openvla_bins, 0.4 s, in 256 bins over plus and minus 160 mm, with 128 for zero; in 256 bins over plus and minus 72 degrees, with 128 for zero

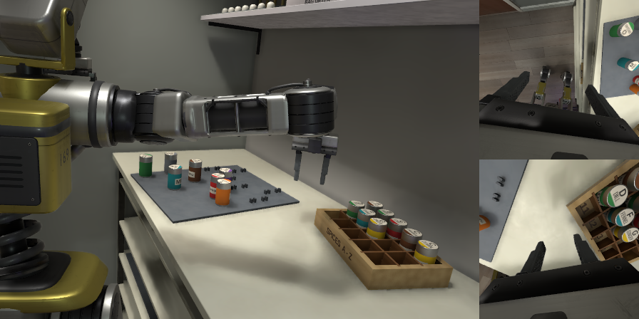R 183 47 967, -9 96 27, 97 14 -18, 56. L -473 -163 1029, -10 96 27, 99 6 16, 110. Base. Camera 444, 10 -96 -27

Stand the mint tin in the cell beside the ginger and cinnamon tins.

47 108 168 130 104 121 130 128 128 128 128 128 128 255 128 128 128
